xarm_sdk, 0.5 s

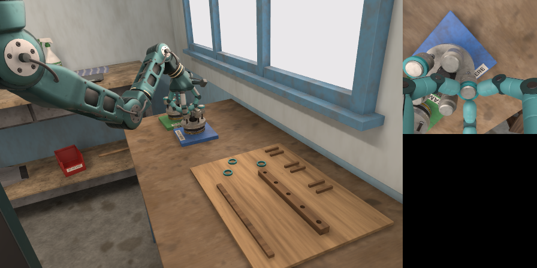R 463 418 115, 0 0 -100, -95 -31 0, 26, tips 0 -23 136, 17 10 136, -17 10 136. Base. Camera 286 -580 498, 20 88 -43, 96 -27 -10
arm.set_servo_cartesian([463.1, 417.7, 114.5, 179.7, -0.2, -71.8])
arm.set_gripper_position(147)
arm.move_thumb(0.0, -23.3, 135.7)
arm.move_index(17.2, 9.9, 136.0)
arm.move_middle(-17.4, 10.0, 135.8)
base.move(0.0, 0.0, 0.0)

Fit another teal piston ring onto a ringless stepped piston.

arm.set_servo_cartesian([468.9, 406.7, 131.8, 179.7, -0.2, -73.9])
arm.set_gripper_position(214)
arm.move_thumb(0.0, -26.7, 136.7)
arm.move_index(23.2, 12.9, 136.0)
arm.move_middle(-23.5, 13.8, 136.7)
base.move(-0.1, 0.0, 0.0)
